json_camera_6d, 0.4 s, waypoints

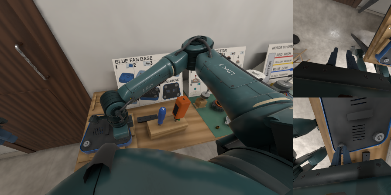R -97 164 431, 0 70 71, -28 -68 67, 8. L -502 152 349, -1 70 71, 98 -15 15, 27. Base. Head -19 46. Camera 501, 0 -70 -72
{"right": {"position": [-0.097, 0.164, 0.431], "rotation": [-0.960, 0.200, -0.196, -0.280, -0.684, 0.674], "gripper": 0.008}, "left": {"position": [-0.502, 0.152, 0.349], "rotation": [-0.211, -0.698, 0.684, 0.977, -0.147, 0.152], "gripper": 0.027}, "base": [0.000, 0.000, 0.000], "head": [-0.338, 0.799]}

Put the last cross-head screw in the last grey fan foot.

{"right": {"position": [-0.097, 0.164, 0.431], "rotation": [-0.960, 0.199, -0.197, -0.280, -0.684, 0.673], "gripper": 0.023}, "left": {"position": [-0.502, 0.152, 0.349], "rotation": [-0.211, -0.698, 0.684, 0.977, -0.147, 0.152], "gripper": 0.027}, "base": [0.000, 0.000, 0.000], "head": [-0.336, 0.798]}
